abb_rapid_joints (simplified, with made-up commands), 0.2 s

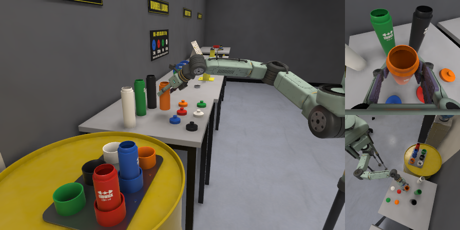R joints 55 102 -83 96 63 -63 -125, 932 -72 136, 77 -8 -63, -9 -100 1, 54. Torso joints 618. Base. Camera 342 811 452, 48 -79 -39, -85 -52 0
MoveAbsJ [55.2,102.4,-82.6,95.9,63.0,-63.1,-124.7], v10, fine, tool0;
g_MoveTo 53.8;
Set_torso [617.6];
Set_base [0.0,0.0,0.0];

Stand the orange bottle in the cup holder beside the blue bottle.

MoveAbsJ [54.5,104.1,-79.8,99.6,66.3,-64.5,-125.6], v300, fine, tool0;
g_MoveTo 40.2;
Set_base [0.2,-0.1,0.0];
